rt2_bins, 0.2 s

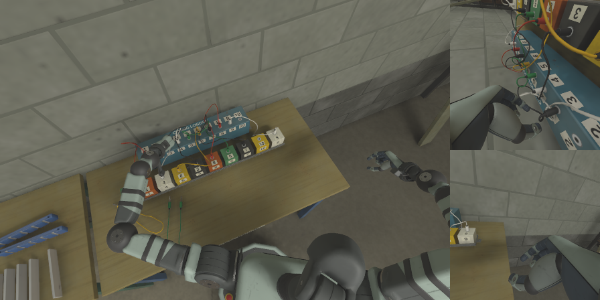R 506 -303 1069, 7 57 -82, 99 -13 -1, 16, tips 12 19 104, 13 59 105, 5 36 62, -8 34 56. L 537 539 985, 44 52 -73, -77 64 -1, 15, tips 13 -20 105, 13 -59 105, 5 -37 62, -8 -34 56. Base. Camera 68 127 1915, 45 13 -89, 15 -99 -6

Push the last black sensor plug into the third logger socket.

0 128 128 128 128 128 128 206 128 128 128 128 128 128 128 128 128 128 128 128 134 126 123 134 123 130 208 128 128 128 128 128 128 128 128 128 128 128 128 128 128 128
